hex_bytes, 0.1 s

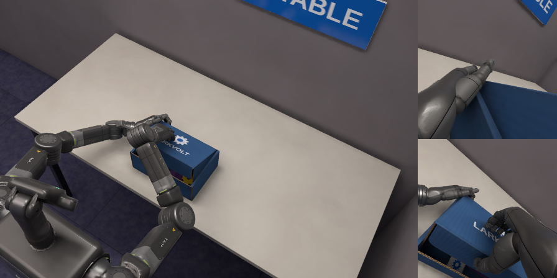R -140 1307 931, 2 100 3, 50 -4 87, 62, tips 15 8 124, 21 84 125, 4 85 125, -12 86 122, -27 87 109. L -121 1416 1067, 86 34 -37, -46 27 -84, 0, tips 65 -96 80, 23 -81 105, 4 -84 111, -13 -78 106, -32 -69 91. Base. Camera 2297, 3 81 59, 100 -4 0

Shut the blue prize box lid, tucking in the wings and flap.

8077FA8127E17FE81183480881880D800800800800800800800800800800800800800800800800800800FFF800800800800800800800800800800800800800800800800800800
